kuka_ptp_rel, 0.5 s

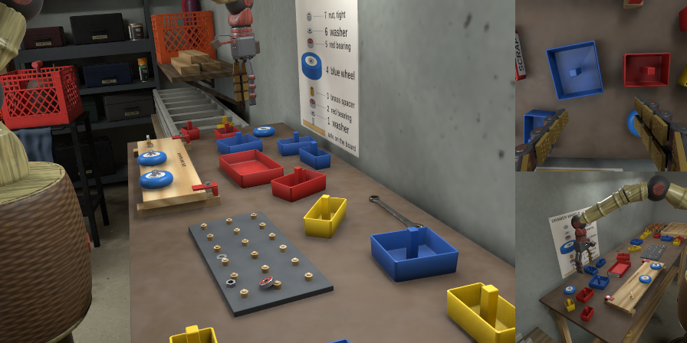R joints -19 34 19 61 0 65 23, 720 235 149, 0 -1 -100, 7 100 -1, 90. Torso joints 207. Base. Camera 215 -1111 387, 34 89 -31, 92 -38 -7

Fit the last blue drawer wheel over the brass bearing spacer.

PTP_REL {A1 0.31, A2 -0.62, A3 0.20, A4 0.57, A5 0.19, A6 -0.29, A7 -0.39}
SET_base({forward 39.9, left 96.9, turn_left -0.17})
